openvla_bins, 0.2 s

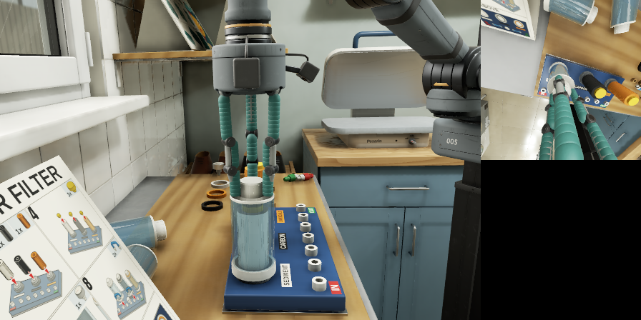R 17 35 583, 3 97 24, -83 -11 55, 38. Base. Camera 1207, -3 -97 -24

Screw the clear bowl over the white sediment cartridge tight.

127 128 128 130 206 147 54 128 128 128
